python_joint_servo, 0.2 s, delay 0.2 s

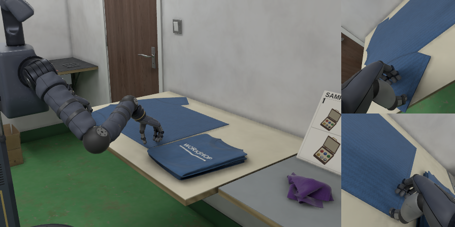R joints 20 51 -33 117 29 -72 43, 504 -269 825, 0 0 -100, 100 0 0, 38, tips 15 20 125, 21 73 125, 4 74 126, -12 74 122, -27 76 110. L joints 62 64 -100 139 17 -73 89, 386 208 825, 0 0 -100, -100 0 0, 38, tips 15 -21 124, 21 -73 125, 4 -74 125, -12 -74 122, -27 -76 109. Torso joints 679. Base. Camera -330 -1620 1489, 54 77 -32, 81 -58 -2
right.servo_j([0.341, 0.892, -0.570, 2.037, 0.511, -1.251, 0.754])
right.gripper.move(0.038)
right.move_thumb(0.015, 0.020, 0.125)
right.move_index(0.021, 0.073, 0.125)
right.move_middle(0.004, 0.074, 0.126)
right.move_ring(-0.012, 0.074, 0.122)
right.move_little(-0.027, 0.076, 0.110)
left.servo_j([1.086, 1.123, -1.744, 2.418, 0.297, -1.279, 1.561])
left.gripper.move(0.038)
left.move_thumb(0.015, -0.021, 0.124)
left.move_index(0.021, -0.073, 0.125)
left.move_middle(0.004, -0.074, 0.125)
left.move_ring(-0.012, -0.074, 0.122)
left.move_little(-0.027, -0.076, 0.109)
torso.move(0.679)
base.move(0.000, 0.000, 0.000)

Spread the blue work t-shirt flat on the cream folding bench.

right.servo_j([0.337, 0.887, -0.575, 2.028, 0.501, -1.242, 0.754])
left.servo_j([1.072, 1.118, -1.748, 2.406, 0.279, -1.272, 1.567])
left.move_thumb(0.015, -0.020, 0.124)
left.move_middle(0.004, -0.074, 0.126)
